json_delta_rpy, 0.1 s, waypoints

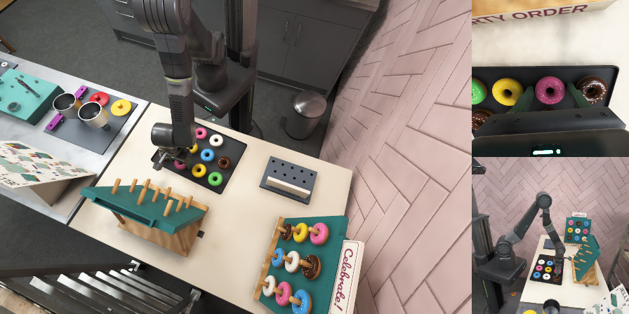R 445 142 20, 0 1 -100, 26 -97 -1, 69. Base. Camera 597 552 888, -32 -26 -91, -60 80 -1

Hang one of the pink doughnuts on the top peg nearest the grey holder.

{"arm": {"position": {"x": 0.0, "y": 0.0, "z": -2.0}, "rotation": {"roll": -0.1, "pitch": -0.4, "yaw": 0.5}, "grip": 0.55}, "base": {"forward": -0.3, "left": -0.1, "turn_left": 0.0}}
